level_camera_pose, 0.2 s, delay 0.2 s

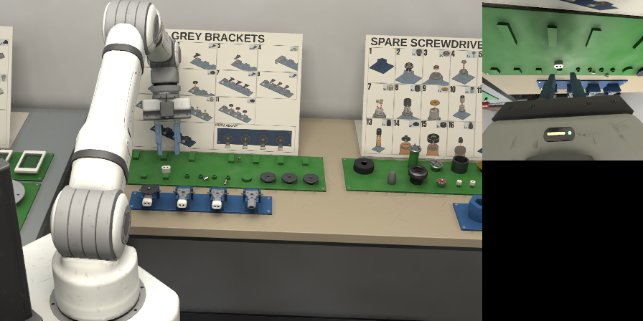R -150 970 1624, 6 87 -49, 99 -1 12, 29. Base. Camera 1024, 1 52 85, 100 -2 0
R463743656506587451599499512029 B500500500

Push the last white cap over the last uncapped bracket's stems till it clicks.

R460744659507586449599500513029
